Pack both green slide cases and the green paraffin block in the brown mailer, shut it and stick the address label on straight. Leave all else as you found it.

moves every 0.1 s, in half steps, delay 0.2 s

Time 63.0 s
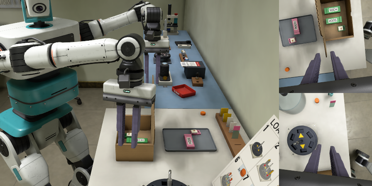C526 R492617409496599486404500528026e423564436 L513619517500599486400500501029e506562600

R503500504 L503500493 B498500504
R507500507500498500500 L502500491500502500500 B497500507
R510500508 L504500489 B497500510
R510500510500498500500 L505500485500502500500 B496500512
R510500508500498500500 L504500479500504500500 B495500514
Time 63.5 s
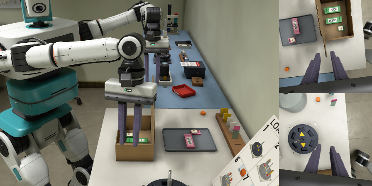C526 R494617412496599486403500526026e425564439 L513619517500599486400500500029e504562601

R510500508500496500500 L505500475500506500500 B495500517
R510500508 L506500470500506498500 B494500519
R507500507 L508500468500506498500 B494500520
R505500507500498498500 L505498462500506500500 B493500521
R505500505 L506498458498506500500 B493500522
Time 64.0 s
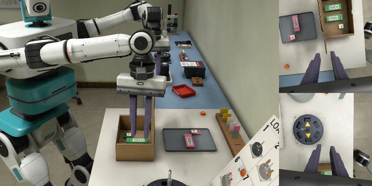C526 R503617424497599486401500516026e432565449 L514619521501599486400501498029e499561603

R505500503 L508500458498508500500 B493500523
L508502458500508500500e506490456 B493499523
L505502454500508500500 B492499522
L505498452500508498500 B493500521
R498500500 L506500456500508498500 B494500520
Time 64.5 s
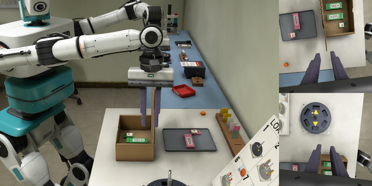C526 R509617438500599486400501507026e436565455 L514619522501599486400500497029e492559603

R500500500 L506500460500508500500 B494500519
R497500495 L504500460500508500500 B494500518
R495500493500502500500 L503500463498508500500 B495500516
R495500493 L504500467498506500500 B496500513
R494500491 L502500469500506500500 B497500510
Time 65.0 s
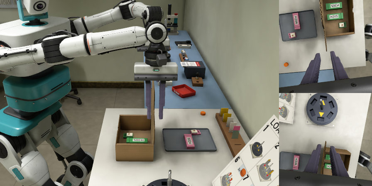C526 R513617448501599486400501500026e439565459 L514619521501599486400500497029e486560601

R494500489500502500500 L498500472500506498500 B497500508
R494500489 L498500478500504498500 B498500505
R492500489500502500500 L499500486500502500500
R491500487500504500500 L500500488500502500500
R494500491 L498500490500502500500
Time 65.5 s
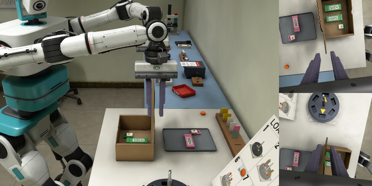C526 R513617449501599486400500499026e438564456 L513619519501599485400501499029e484560598

R497498495 L499500494
R498500498
hold
R500500500
hold
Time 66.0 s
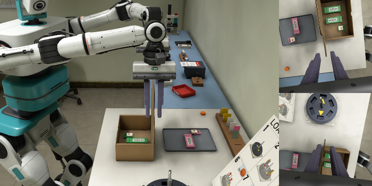C526 R511617447500599486400500501026e437564454 L513619517500599486400500500029e484560596

hold
hold
R504522501 L499518494
R507542503 L500536490502502502500
R506546501500500502500 L500540490
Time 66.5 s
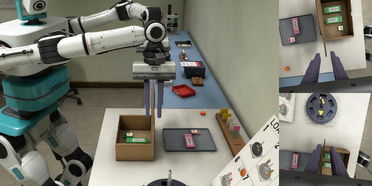C526 R512619447500599486400501501026e437565454 L513620517501599485400501500029e485561596

R504540497 L500532492
R502534498 L499528496
R499530496 L500526498
R499518496 L500516498
hold
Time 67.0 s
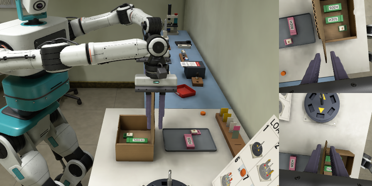C526 R512629447500599486400500501026e438570453 L513629515500599487400500501029e486565594

L500500500
hold
hold
hold
L502498500
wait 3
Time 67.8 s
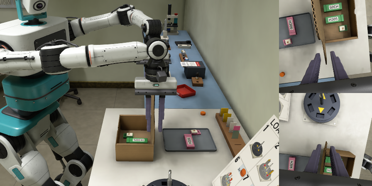C526 R512630447500599486400500501026e438570452 L513630515500599486400500501029e486565594

R500500500500500500474 L500500500500500500471
hold
hold
hold
hold
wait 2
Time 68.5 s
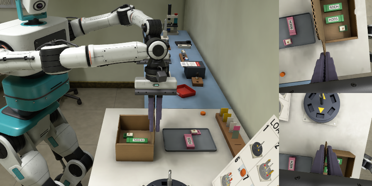C526 R512630447500599486400500501002e438570452 L513630515500599486400500501002e486565594

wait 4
Le504514499
Le506526501
R498500500500506500500 L498502498500496500500e505526503
R494500501500518500500 L494500499500482500500e503520505
R488500502500530500500 L487500498500470500500
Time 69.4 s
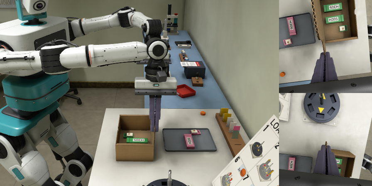C526 R512630447499599486400500503002e438570452 L513630515500599486400500500002e487569594

R486500503500536500500 L485500497500464500500
R486500503500536500500 L485500495500464500500
R487500505500536500500 L487500494500464500500
R487500507500536500500 L487500494500464500500
R487500507500536500500 L489500494500464500500
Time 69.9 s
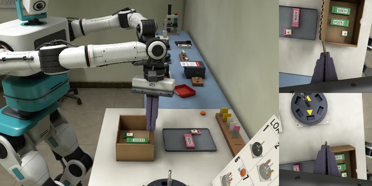C526 R508630447495599487407500537002e437570451 L509630514505599487406500465002e487569595

R487500509500536500500 L488500492500464500500
R487500509500538500500 L488500492500464500500
R489498508500536500500 L488500490500464500500
R490498510500536502500 L490500490500464500500
R490500510502536500500 L488502490500464500500
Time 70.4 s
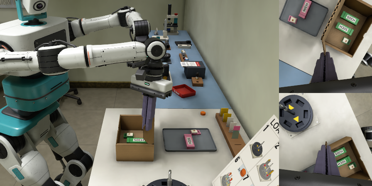C526 R506630449491599489423500564002e437570450 L506630512509599489422500438002e486567593

R486502511501536496500 L486502491499464496500
R484502511502534491500 L484504489498466492500
R484502511502534489500 L486504489498466490500
R486504513502536489500 L486506489498466490500
R486504513504534489500 L486506489498466488500
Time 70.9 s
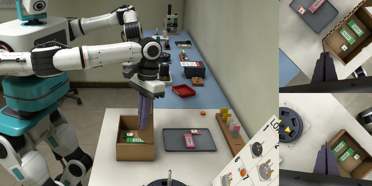C526 R501631452495600493451504587002e432569442 L502631509519598493450503414002e485564590

R486506513506534489500 L485506487496468489500
R486506513506532487500 L485508487495468487500
R486508513505532485500 L486510489495468483500
R486508513507532482500 L486510489493470483500
R488508511509530484500 L487510486493470483500
